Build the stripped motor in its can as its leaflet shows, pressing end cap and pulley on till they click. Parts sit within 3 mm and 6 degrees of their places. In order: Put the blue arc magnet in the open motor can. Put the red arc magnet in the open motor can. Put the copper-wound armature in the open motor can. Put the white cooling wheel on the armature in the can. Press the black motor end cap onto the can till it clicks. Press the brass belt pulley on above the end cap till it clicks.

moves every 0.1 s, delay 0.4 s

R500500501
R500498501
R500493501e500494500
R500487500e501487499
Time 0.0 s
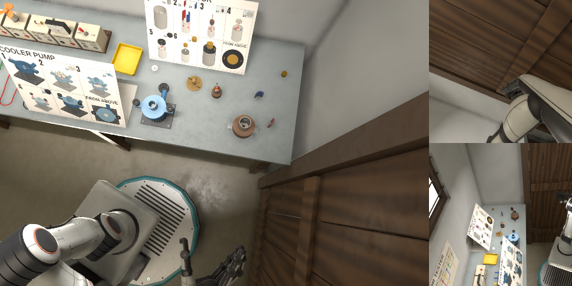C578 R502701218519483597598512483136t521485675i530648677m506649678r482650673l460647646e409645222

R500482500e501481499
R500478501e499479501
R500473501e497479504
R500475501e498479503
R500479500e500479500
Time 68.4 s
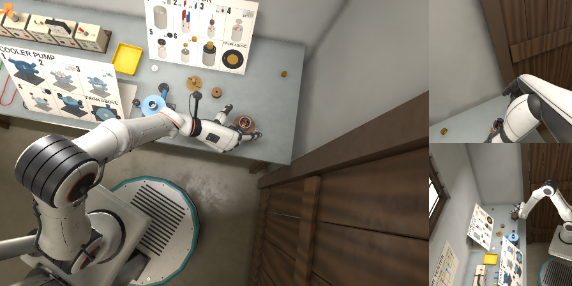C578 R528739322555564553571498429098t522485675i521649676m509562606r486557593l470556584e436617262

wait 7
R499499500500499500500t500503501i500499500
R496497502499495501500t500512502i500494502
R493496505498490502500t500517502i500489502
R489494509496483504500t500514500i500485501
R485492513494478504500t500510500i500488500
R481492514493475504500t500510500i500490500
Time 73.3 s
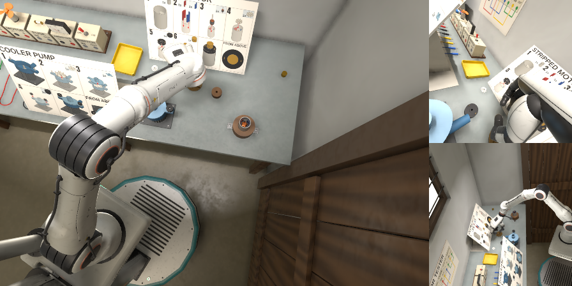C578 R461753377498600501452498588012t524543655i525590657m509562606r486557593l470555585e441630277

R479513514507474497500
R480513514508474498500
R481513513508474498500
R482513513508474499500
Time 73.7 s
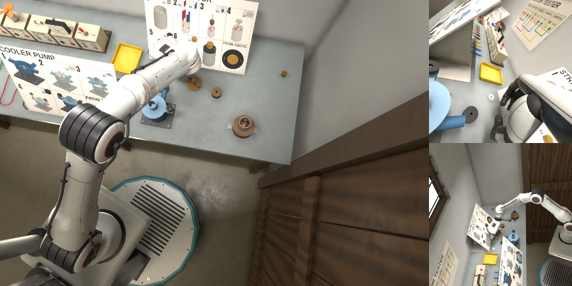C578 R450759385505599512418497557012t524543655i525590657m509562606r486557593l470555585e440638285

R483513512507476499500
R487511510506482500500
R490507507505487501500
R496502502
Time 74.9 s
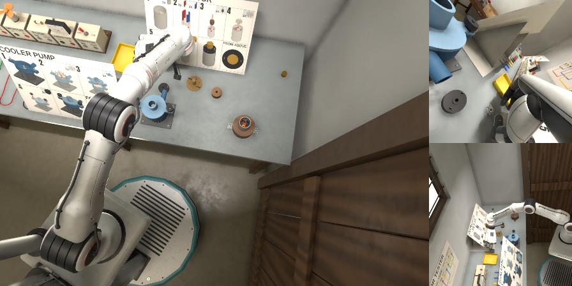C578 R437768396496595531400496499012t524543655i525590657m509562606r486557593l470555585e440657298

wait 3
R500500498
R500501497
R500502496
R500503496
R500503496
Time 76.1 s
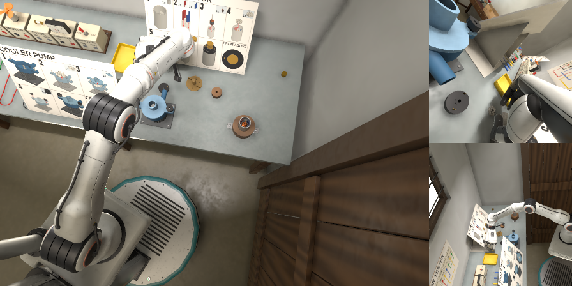C578 R437770395496595531400496499012t524543655i525590657m509562606r486557593l470555585e440657297

R500504498
R500504498
R500504499
R500504499
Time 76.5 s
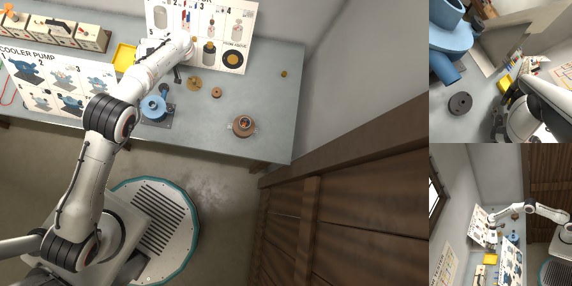C578 R437772394496595531400496499012t524543655i525590657m509562606r486557593l470555585e440657297

R500504499
R500504499
R500504499
R500504499
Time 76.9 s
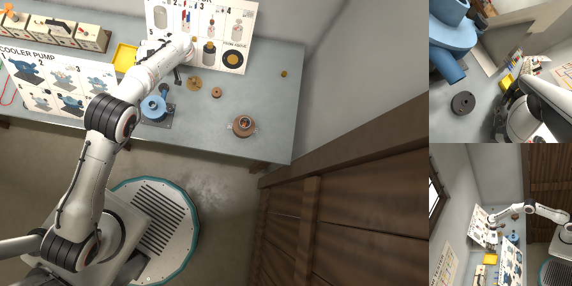C578 R437774393496595530400496499012t524543655i525590657m509562606r486557593l470555585e440658298

R500499499
hold
Rt500499500
R500499498
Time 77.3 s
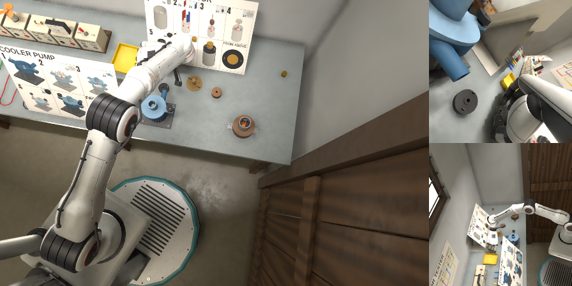C578 R437776394496595531400496499011t524543654i525590657m509562606r486557593l470555585e441659298

hold
hold
R500497499
R500496499
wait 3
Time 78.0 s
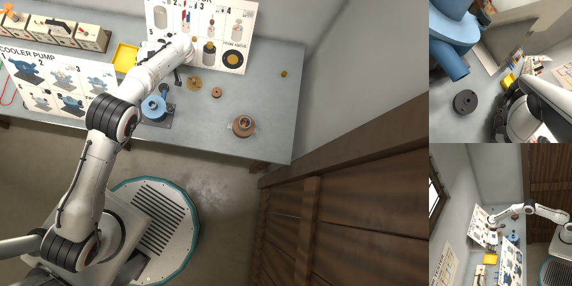C578 R437776393496595530400496499012t524543654i525591657m509562606r486557593l470555585e440659298

Rt500505500i501495500
hold
Ri500495500
Rt500498500i500499499
Rt500501499i500497498m500500498r500500499l500500499
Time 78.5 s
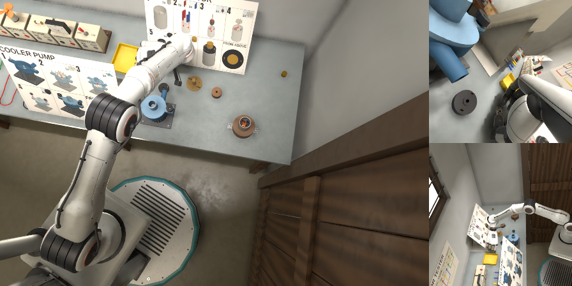C578 R437775393496595531400496499009t524545654i525588657m509562606r486557593l470555585e440659298

Rt501502498i501497498m500500495r500500496l500500496
Rl501500496
Rt501504499i501496499m500500495r500500496l501501496
Rt500505499i500495499m500500495r500500496l501501496
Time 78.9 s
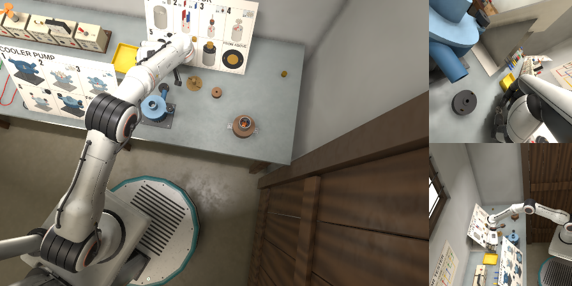C578 R437775393496595531400496499008t524545654i525586656m509562605r486557593l470555585e440659298

Ri500494498r500501496
Rt501506498i501494498m500500496r500501496l501501497
R501494499m500500496r500501496l500501497
R501485498t501507498m500500496r500501496l500501497
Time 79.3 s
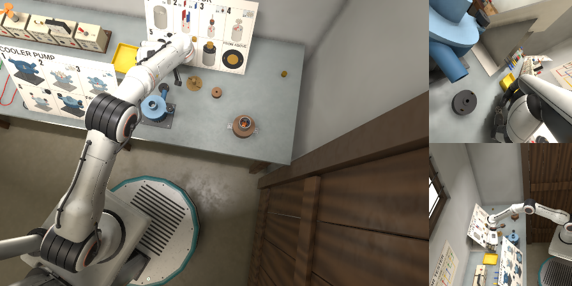C578 R437775393496595531400496499007t524545655i525586657m509562598r486557587l470556579e440659298

R506473495501502500500i501494497m500500496r499501497l500501497
R514463489501505500500
R521457484500508500500m500501497r499502498l500501498
R523456481499509501500
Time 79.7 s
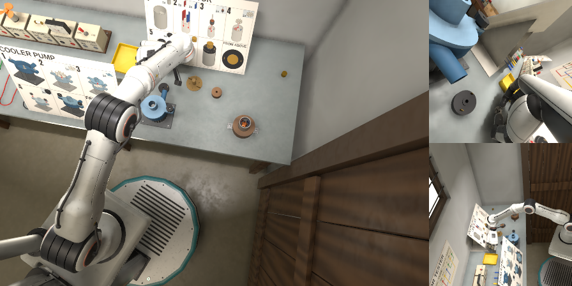C578 R437771393496595531400496499007t525545655i525586657m509562593r486558582l470558575e440657297

R525458480499510501500
R529461478500511500500m500501500r500502499
R533467475500511500500
R536474472499510500500
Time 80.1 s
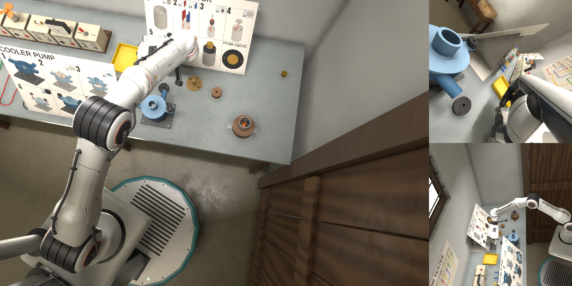C578 R446753387500595532401496512008t525545655i525586657m509563589r485560580l469559573e441642288

R540481471499510500500
R541488470499510500500
R542494469499510500500
R541498469499510500500
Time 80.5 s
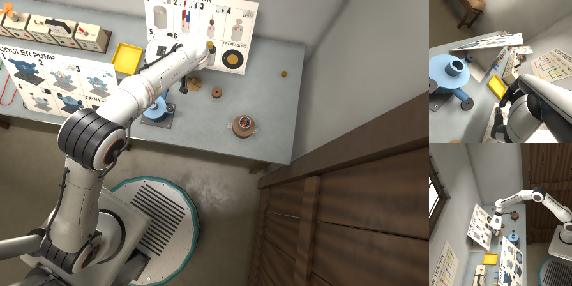C578 R459741377504595532404496526008t525545655i525586657m509564589r486561580l469559572e443630276

R542500468499510500500
R543499468499510499500
R542499468499510499500
R541500469500509499500
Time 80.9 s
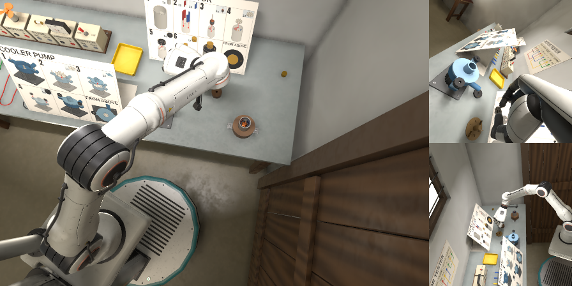C578 R478738365508595531409495541008t525545655i525586657m509564589r486561580l469559572e448626267

R542500469500509499500
R542500469499510500500
R542501470499510500500
R542503470499510499500
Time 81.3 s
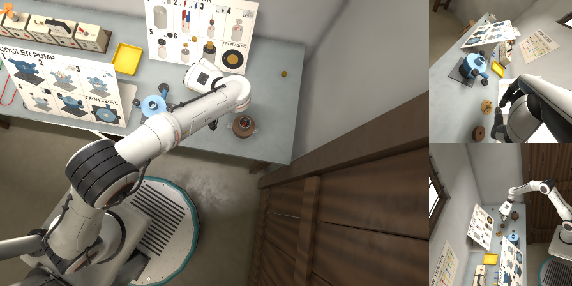C578 R497738351513595529416495554008t525545655i525586657m509564589r486561580l469559572e453624260

R541506470499510499500
R539509471500510499500
R533511475500509499500
R522511483499506499500
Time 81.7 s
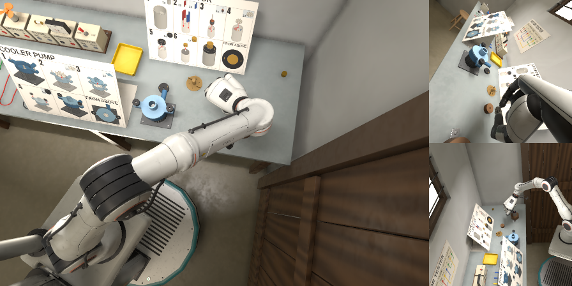C578 R519739336517595526426495567008t525545655i525586657m509564589r486561580l469559572e460626254

R512508491499504499500
R504503497
R500499499
hold
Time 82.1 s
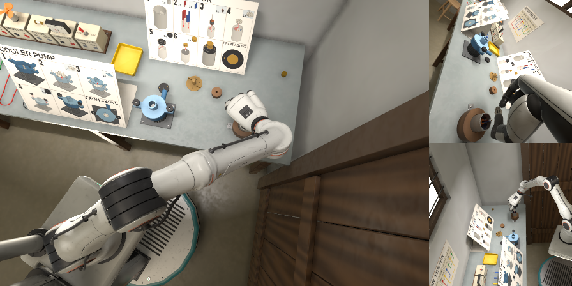C578 R532744327519595524434494575008t525545655i525586657m509564589r486561580l469559572e466629250

R499499500500500499500
hold
hold
hold
